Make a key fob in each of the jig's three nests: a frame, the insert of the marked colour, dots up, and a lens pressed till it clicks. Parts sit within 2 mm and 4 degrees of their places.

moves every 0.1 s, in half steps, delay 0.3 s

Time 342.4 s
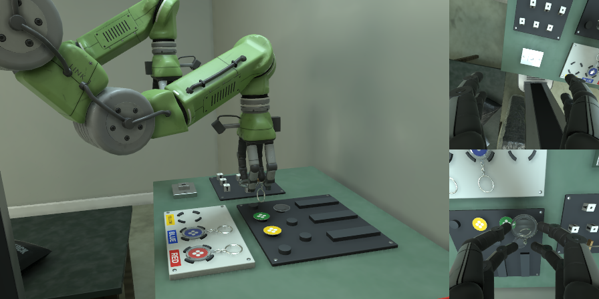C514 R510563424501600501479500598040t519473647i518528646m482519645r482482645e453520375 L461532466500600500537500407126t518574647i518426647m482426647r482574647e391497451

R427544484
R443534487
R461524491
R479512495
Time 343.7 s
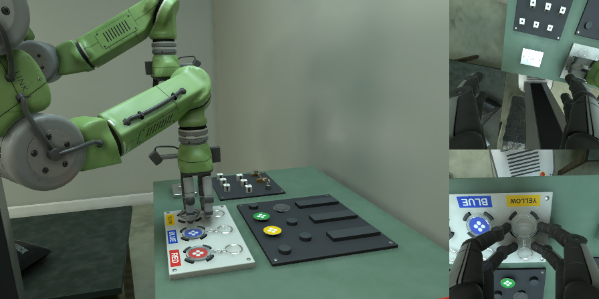C514 R481576418500600500479500598040t519473647i518528646m482519645r482482645e435526357 L461532466500600500537500407126t518574647i518426647m482426647r482574647e391497451

Rt500497500i500503500m500504500r500496500
Rt500496500i500504500m500510501r500490501
Rt500498500i500502500m500510502r500490502
Ri500501500r500492502
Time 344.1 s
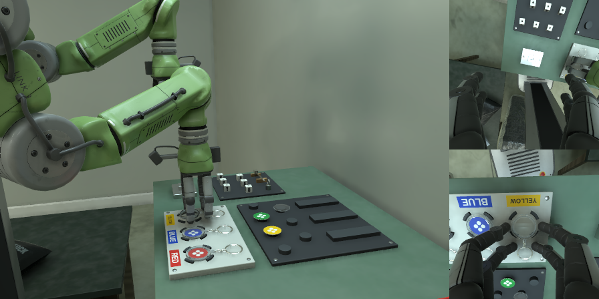C514 R481576418500600500479500598044t519471647i518531647m482520645r482480645e435526357 L461532466500600500537500407126t518574647i518426647m482426647r482574647e391497451

Ri500499500m500505501r500495501
R498500499
hold
hold
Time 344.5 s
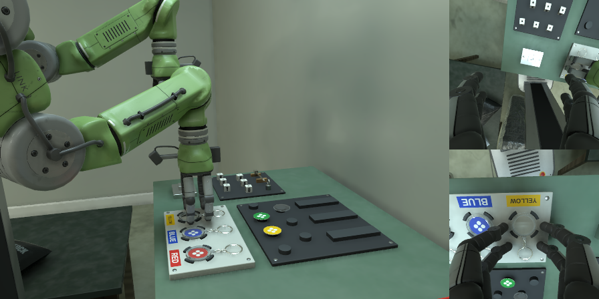C514 R481576418500600500479500598050t519468647i518533647m482530646r482470646e435526357 L461532466500600500537500407126t518574647i518426647m482426647r482574647e391497451

hold
R501480498t500506500i500495500m500495500r500505500
R506462496
R529462484t500506500i500495500m500495500r500505500
R555474470t500502500
R574486462t500506498i500492498m500492498r500508498
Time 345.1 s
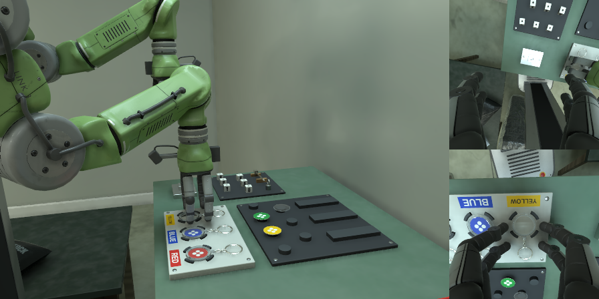C514 R481575417500600500479500598047t519469647i518532647m482532647r482468647e435525357 L461532466500600500537500407126t518574647i518426647m482426647r482574647e391497451

R584494459t500502500i500498500m500498500r500502500e521488524 Le500502500
R586500458t500499500
R584502457
R580504458
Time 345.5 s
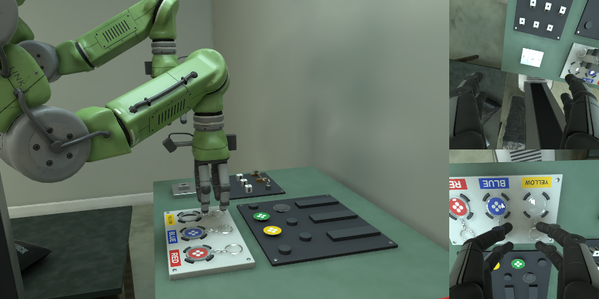C514 R491569412499600501479499598035t519475646i518526646m482526646r482474646e437524360 L461532466500600500537500407126t518574647i518426647m482426647r482574647e391497451

R572504461
R555508470
R534510480
R516506491
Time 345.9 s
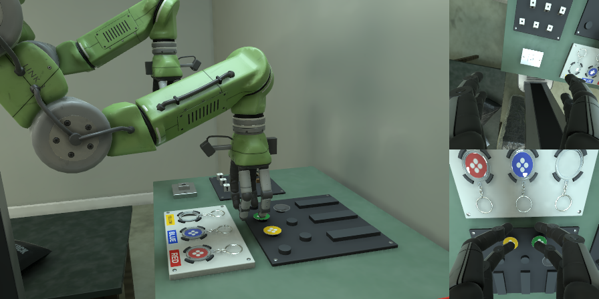C514 R510569403499600501479499598035t519474647i518525646m482525646r482475646e445522365 L461532466500600500537500407126t518574647i518426647m482426647r482574647e391497451

hold
R498500499
hold
R498502499t500503500i500497500m500497500r500503500
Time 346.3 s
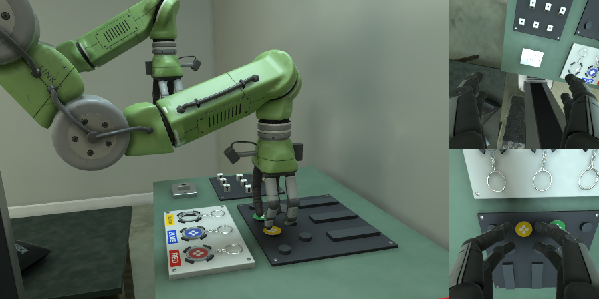C514 R519571398499600500479499598035t519474647i518525647m482525647r482475647e450522367 L461532466500600500537500407126t518574647i518426647m482426647r482574647e391497451

R496510499t500505500i500495500m500495500r500505500
R496518501
R496522501t500505500i500495500m500495500r500505500
R496520499t500505500i500495500m500495500r500505500
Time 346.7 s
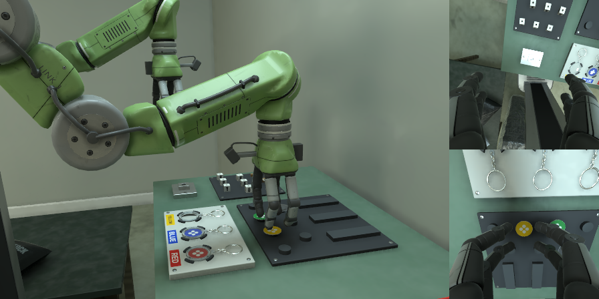C514 R519571398500600500479500598034t519475647i518525647m482525647r482476647e450522367 L461532466500600500537500407126t518574647i518426647m482426647r482574647e391497451

R498512499t500505500i500495500m500495500r500505500
R498506499t500505500i500495500m500495500r500505500
Rt500505500i500495500m500495500r500505500
Rt500505500i500495500m500495500r500505500
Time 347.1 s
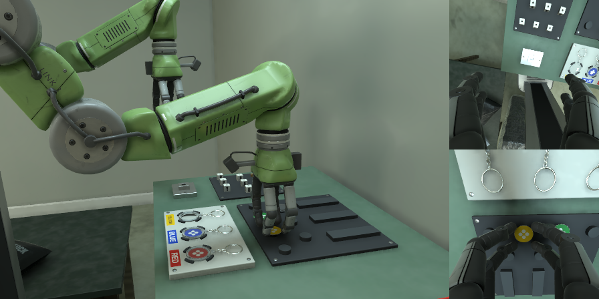C514 R518576398500600500479500598021t519481646i518519647m482518647r482482647e449523367 L461532466500600500537500407126t518574647i518426647m482426647r482574647e391497451

Rt500505500i500495500m500495500r500505500
Rt500503499i500495498m500495498r500505498
Rt500505498i500492497m500492497r500508497
Rt500505498i500492497m500492497r500508497
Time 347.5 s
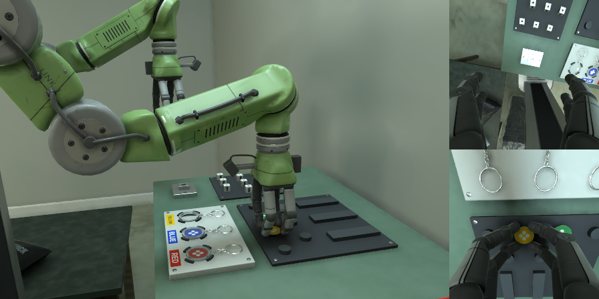C514 R518576398500600500479500598011t519487647i518514647m482513647r482487647e449524366 L461532466500600500537500407126t518574647i518426647m482426647r482574647e391497451

hold
hold
hold
R496482501
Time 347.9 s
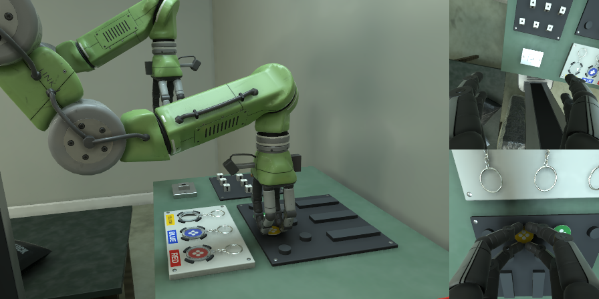C514 R518576398500600500479500598002t519492645i518509646m482508645r482491646e449523366 L461532466500600500537500407126t518574647i518426647m482426647r482574647e391497451

R486466504
R458472517
R426488532
R411496537
R408500541
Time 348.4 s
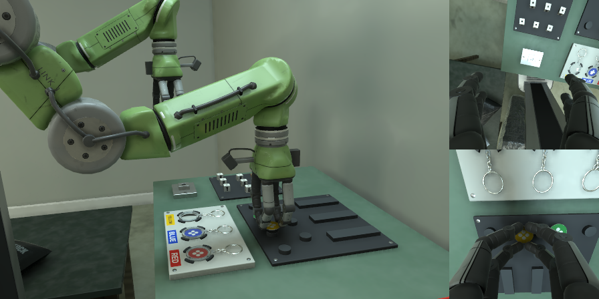C514 R517573399500600500479500598002t519492646i518509646m482508646r482491646e448523366 L461532466500600500537500407126t518574647i518426647m482426647r482574647e391497451

R408502541
R408502541
R413502538
R421506534
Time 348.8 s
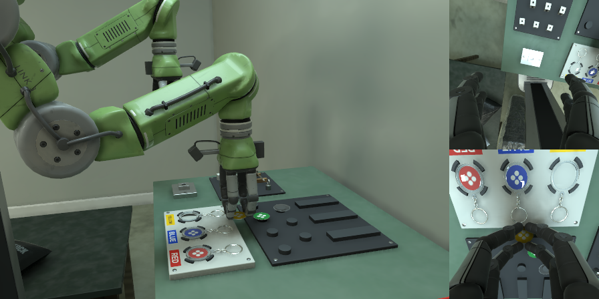C514 R500571406500600500479500598002t519492646i518509646m482508646r482491646e439523362 L461532466500600500537500407126t518574647i518426647m482426647r482574647e391497451

R441514524
R463520515
R485514507
hold
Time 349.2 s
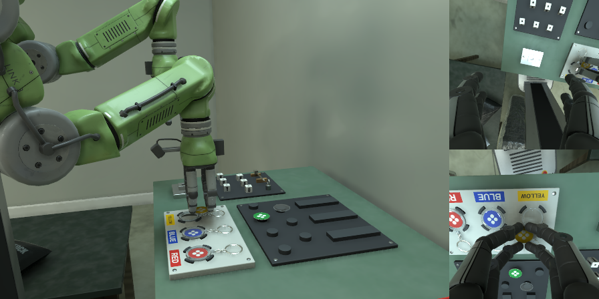C514 R481572415501600500479500598002t519492646i518509646m482508646r482491646e434524356 L461532466500600500537500407126t518574647i518426647m482426647r482574647e391497451

hold
hold
R498500499r500505498
Rt500501500i500497499m500498499r500503499
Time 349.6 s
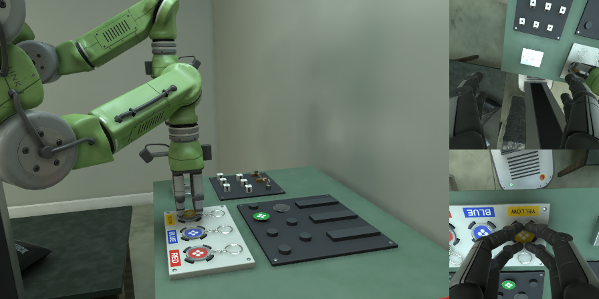C514 R476575417500600500479500598002t519492646i518509646m482508646r482491646e434525354 L461532466500600500537500407126t518574647i518426647m482426647r482574647e391497451

Rt500499500i500500501m500501500r500501500
Rt500497501i500502501m500503501r500498501
Ri500503501m500504501r500497501
hold
hold
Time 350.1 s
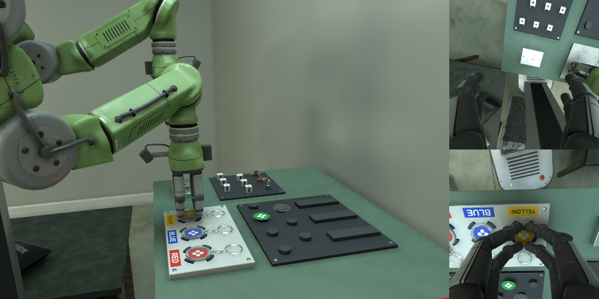C514 R476575417500600500479500598002t519491646i518509646m482508646r482491646e434525354 L461532466500600500537500407126t518574647i518426647m482426647r482574647e391497451

hold
Rt500495500i500505500m500505500r500495500
R498498499
hold
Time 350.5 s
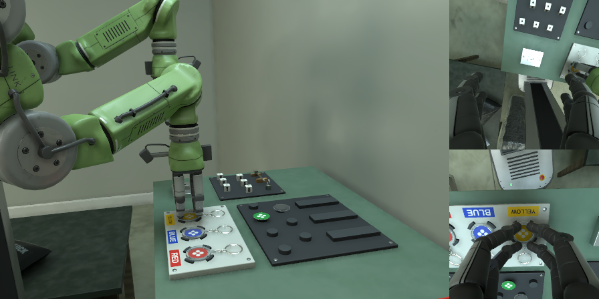C514 R476575417500600500479500598007t519489647i518512647m482512647r482488647e434525354 L461532466500600500537500407126t518574647i518426647m482426647r482574647e391497451

R499500497
R501504498
R500504500
hold
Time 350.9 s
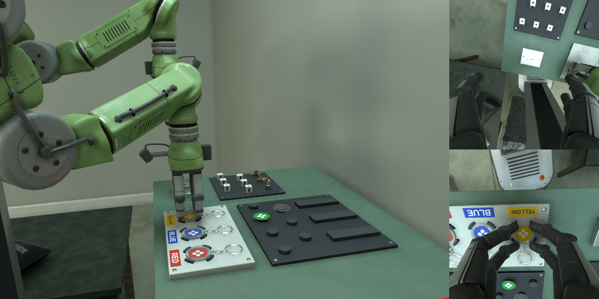C514 R476575417500600500479500598016t519484647i518516647m482516647r482484647e434524354 L461532466500600500537500407126t518574647i518426647m482426647r482574647e391497451

hold
Rt500503500i500497500m500497500r500503500
Rt500505500i500495500m500495500r500505500
Rt500502500
Rt500503499i500497499m500497499r500503499
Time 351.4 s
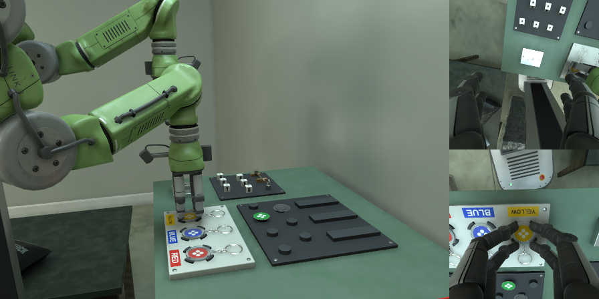C514 R476575417500600500479500598016t519484647i518516647m482517647r482484647e434525354 L461532466500600500537500407126t518574647i518426647m482426647r482574647e391497451

Rt500503498i500497498m500498498r500503498
R500502500
Rr500501499
hold
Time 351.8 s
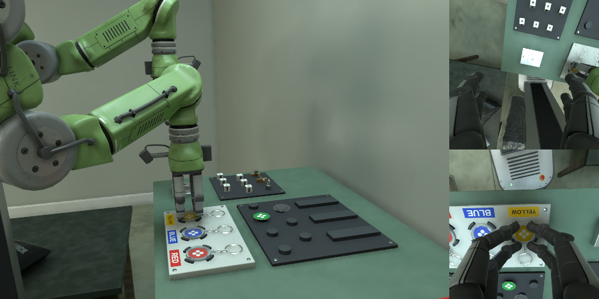C514 R476575417500600500479500598009t519486647i518511646m482512646r482488646e433525354 L461532466500600500537500407126t518574647i518426647m482426647r482574647e391497451

hold
hold
hold
R500500500
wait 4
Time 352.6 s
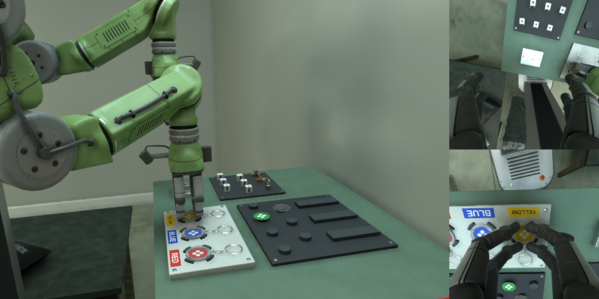C514 R476575417500600500479500598007t519487646i518510645m482511645r482490645e433525354 L461532466500600500537500407126t518574647i518426647m482426647r482574647e391497451

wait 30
Rt499501499i500501500m500501500r500499500
Rt499498500i500505501m500504501r500495501
Rt499495501i500508502m500507502r500492502
Rt500495501i500508502m500507502r500492502
Ri500507501m500506501r500493501
Ri500506501m500505501r500494501
Ri500505501r500495501
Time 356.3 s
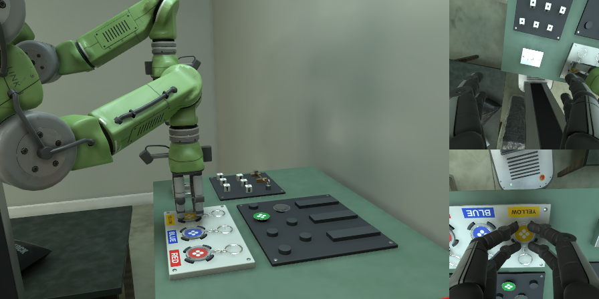C514 R476575417500600500479500598015t518483647i518514646m482515646r482486646e433525354 L461532466500600500537500407126t518574647i518426647m482426647r482574647e391497451

Ri500504501m500501500r500496501
R498500499i500502500r500500501
R498496499i500499500r500501500
hold
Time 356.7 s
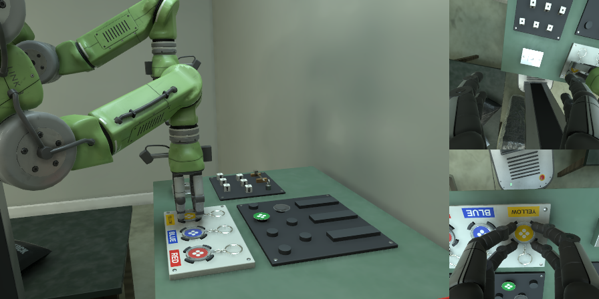C514 R476575417500600500479500598023t519481647i518520647m482520647r482480647e433525354 L461532466500600500537500407126t518574647i518426647m482426647r482574647e391497451

hold
R500496500
R504478499t500494500i500505500m500506500r500495500
R515462501i500506500
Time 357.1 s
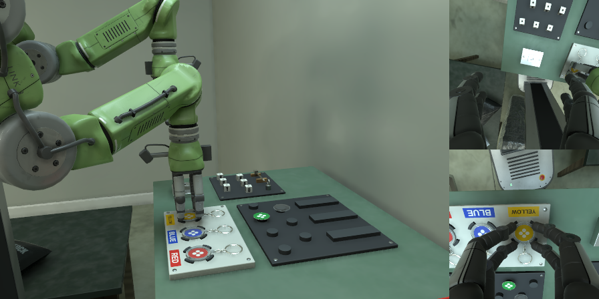C514 R476575417500600500479500598023t519481647i518520647m482520646r482480647e433525354 L461532466500600500537500407126t518574647i518426647m482426647r482574647e391497451

R549468506r500495500
R583484511
R600492515
R606498517
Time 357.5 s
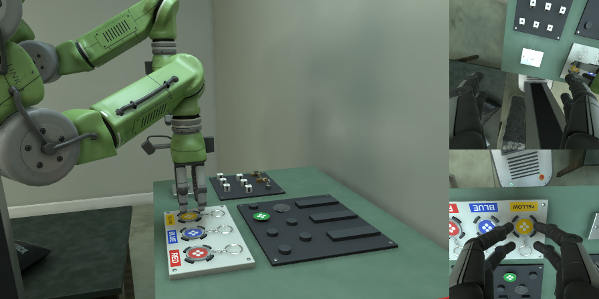C514 R479570417500600500479500598032t519476647i518524647m482524646r482476647e434524355 L461532466500600500537500407126t518574647i518426647m482426647r482574647e391497451

R607498515
R605498515
R603500514
R595502513
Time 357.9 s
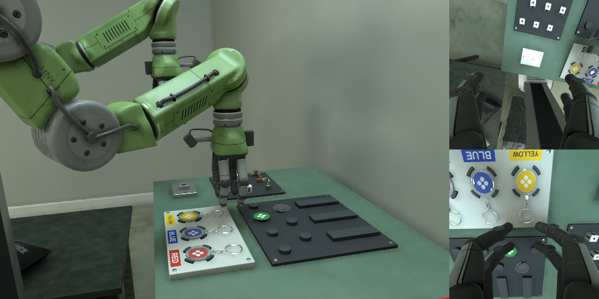C514 R501569420499600500479500598035t519475647i518526647m482525646r482475647e445523368 L461532466500600500537500407126t518574647i518426647m482426647r482574647e391497451

R573506510
R546510507
R520508503
hold
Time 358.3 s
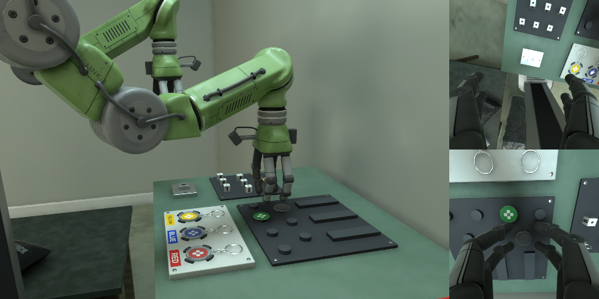C514 R523569423499600500479500598035t519475647i518526647m482525646r482475647e460520378 L461532466500600500537500407126t518574647i518426647m482426647r482574647e391497451

hold
R498498499
R498500499t500504500i500497500m500497500r500503500
R498510499t500506500i500494500m500495500r500506500
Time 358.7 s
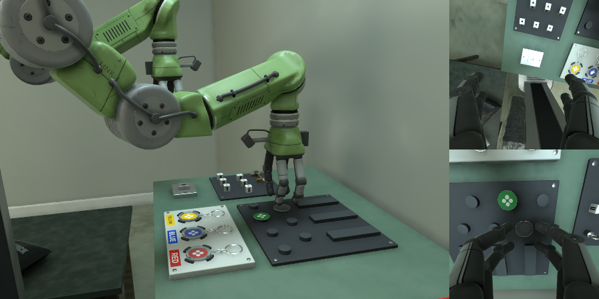C514 R527570424499600500479500598035t519475647i518526647m482525646r482475647e465519380 L461532466500600500537500407126t518574647i518426647m482426647r482574647e391497451

R498520499t500506500
R498522499t500506500i500494500m500495500r500506500
R498518499t500506500i500494500m500495500r500506500
R498512499t500506500i500494500m500495500r500506500
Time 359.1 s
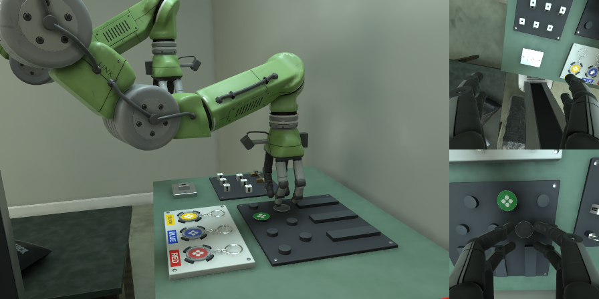C514 R527572424500600500479500598027t519479647i518522647m482522646r482478647e465519380 L461532466500600500537500407126t518574647i518426647m482426647r482574647e391497451

R496506499t500506500i500494500m500495500r500506500
Rt500505500i500494500m500495500r500506500
Ri500495500m500495500r500505500
Rm500495500
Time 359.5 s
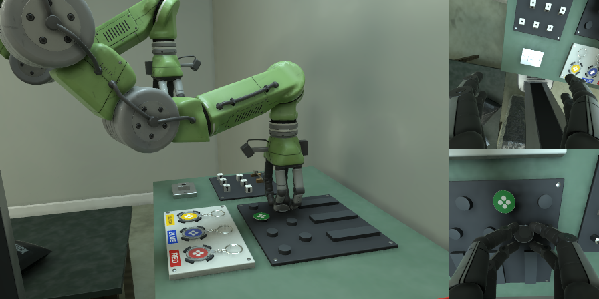C514 R527576424500600500479500598013t519487647i518515647m482517647r482485647e464520380 L461532466500600500537500407126t518574647i518426647m482426647r482574647e391497451

Rt500503499i500496498m500497499r500504498
Rt500505498i500492497m500494498r500507497
Rt500503498i500494497m500496498r500506497
Rt500503499i500495498r500505498
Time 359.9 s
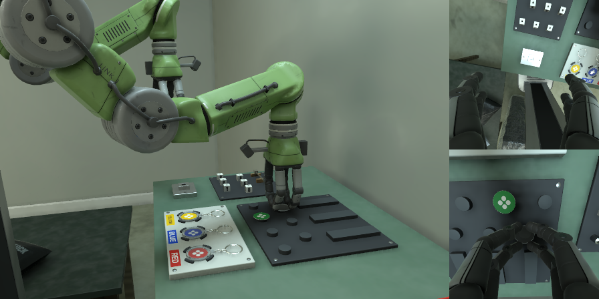C514 R527576424500600500479500598004t519491647i518511647m482512647r482490647e464520380 L461532466500600500537500407126t518574647i518426647m482426647r482574647e391497451

Rt500501500m500498499
Rt500502499i500494498m500496498r500507498
hold
Rr500506498
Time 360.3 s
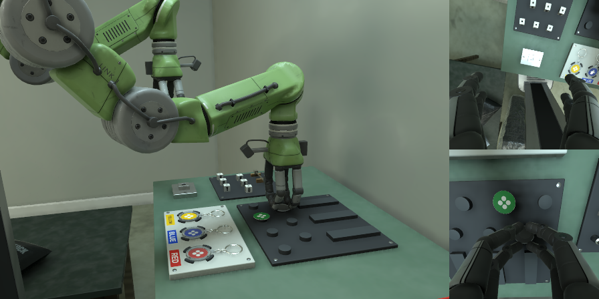C514 R527576424500600500479500598002t519493646i518510646m482511646r482490647e464520380 L461532466500600500537500407126t518574647i518426647m482426647r482574647e391497451

R499500497i500495498m500497499
Ri500494498m500496498
Rt499503499i500493498m500495498r500507497
Rr500508497
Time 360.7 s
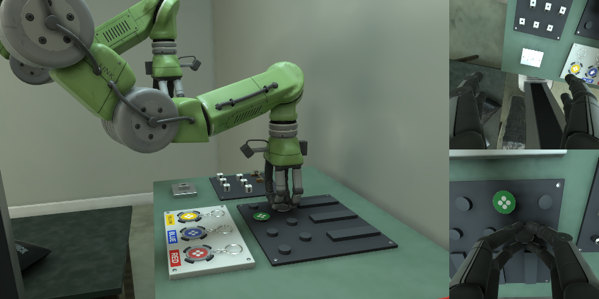C514 R527576424500600500479500598001t519492646i518510646m482511646r482490647e464520380 L461532466500600500537500407126t518574647i518426647m482426647r482574647e391497451

Ri500493497
R494490498r500507497
R486472497t499502499i500494498m500496499r500506498
R462466493t499501499i500495498m500497499r500505498
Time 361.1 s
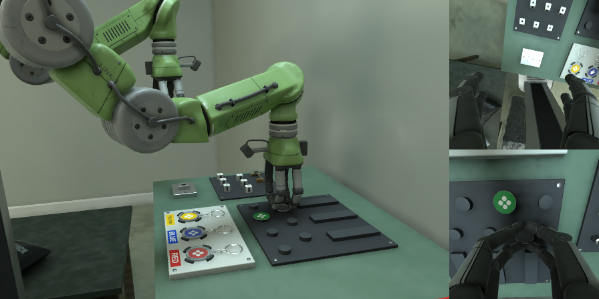C514 R527576424500600500479500598001t519493646i518510647m482511646r482490647e464520380 L461532466500600500537500407126t518574647i518426647m482426647r482574647e391497451

R428482488
R401496485i500496499m500498499
R393500485t500502499i500494498m500496498r500506498
R391500484t500503499i500493497m500495498r500507497
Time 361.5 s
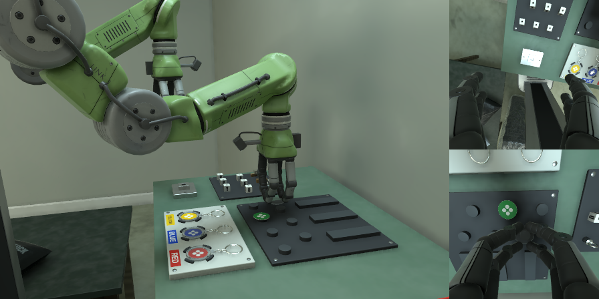C514 R521571423500600500479500598002t519492646i518510647m482511646r482490647e461520378 L462532466500600500537500407126t518574647i518426647m482426647r482574647e391497451

R391502484r500508497
R395504485
R398504484
R416508486
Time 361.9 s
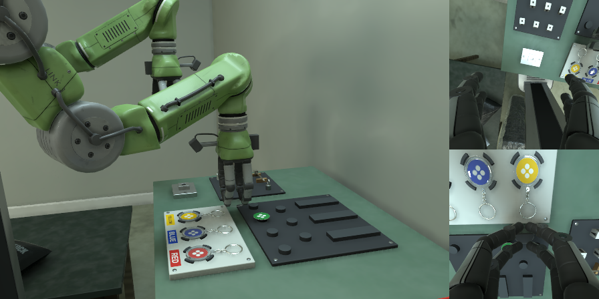C514 R498571420501600500479500598001t519492646i518510646m482511646r482490647e446524368 L461532466500600500537500407126t518574647i518426647m482426647r482574647e391497451

R444518491
R468520495i500494498m500496498r500507497
R487510500
R498504499t499502499
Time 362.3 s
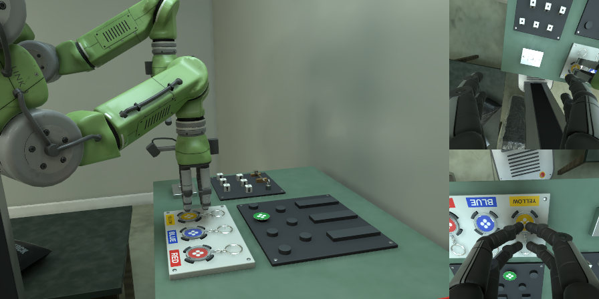C514 R479572417501600500479500598001t519492646i518510646m482511646r482490647e435524356 L461532466500600500537500407126t518574647i518426647m482426647r482574647e391497451

R500500500500500500500
hold
R500500500
hold
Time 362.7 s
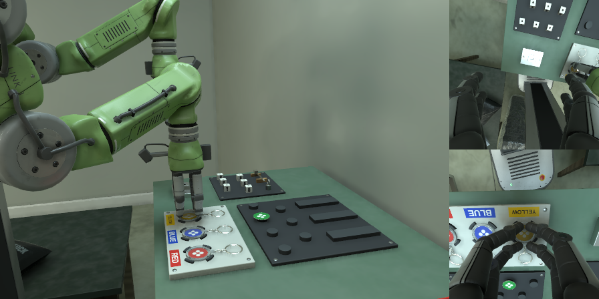C514 R476575417500600500479500598001t519492646i518510647m482511646r482490647e433525354 L461532466500600500537500407126t518574647i518426647m482426647r482574647e391497451

hold
R500500500
hold
R500500500
hold
Rr500506498
Rt499498500i500499499m500499499r500502499
R500498500t499494500i500504500m500503500r500497500
Rt500492501i500506500m500505501r500495500
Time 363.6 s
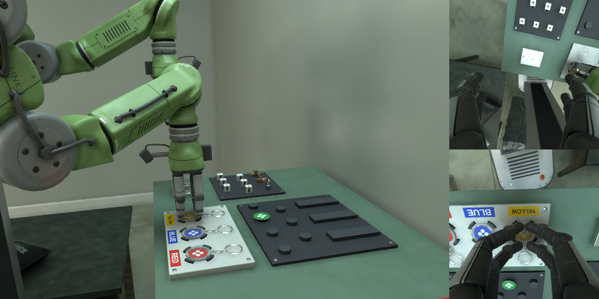C514 R476575417500600500479500598001t519492646i518510647m482511646r482490647e434525354 L461532466500600500537500407126t518574647i518426647m482426647r482574647e391497451

Ri500506500m500505501r500494500
Ri500503500r500496500
Rt500499500m500501500r500499500
hold
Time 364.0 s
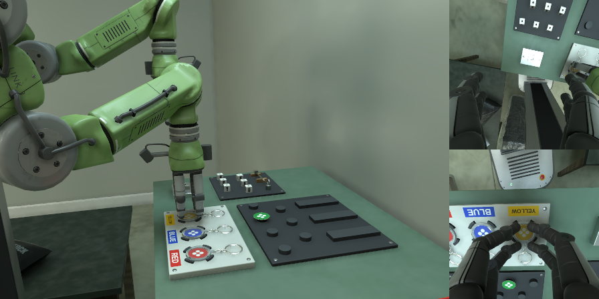C514 R477575417500600500479500598012t518486647i518514646m482514646r482487647e434525354 L461532466500600500537500407126t518574647i518426647m482426647r482574647e391497451

R498500499
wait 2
R492494497t500503500i500498500m500497500r500503500
R484490497t500505500i500496500m500495500r500505500
R479494495t500505500i500496500m500495500
R479498493t500505500i500496500m500495500r500505500
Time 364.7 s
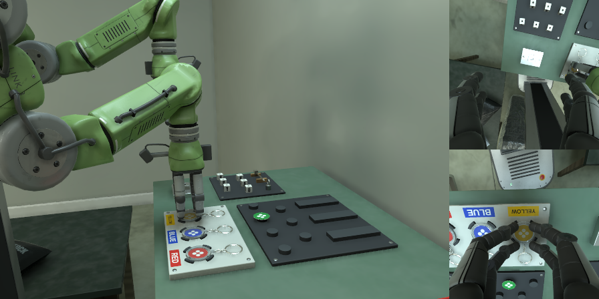C514 R476575417500600500479500598015t519484647i518516646m482516647r482485646e434525354 L461532466500600500537500407126t518574647i518426647m482426647r482574647e391497451

R487504495t500505500i500495500m500495500r500505500
R496508499t500505500m500495500r500505500
R500512500t500504500i500495500m500495500r500505500
R500514500t500503500i500495500
